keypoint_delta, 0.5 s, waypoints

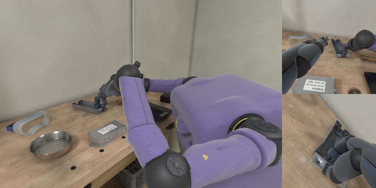R -222 414 890, -1 100 -1, -89 -1 45, 0, tips 17 35 104, 26 48 105, 7 48 105. L -82 243 658, 25 72 65, 95 -4 -31, 26, tips 51 -88 64, 26 -129 85, 7 -129 85. Camera 1321, 0 34 94, 100 -1 0

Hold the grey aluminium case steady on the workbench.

R508501485498499497502499504t502519491i500486493m500493497 L500500500504500499496500501t500500500
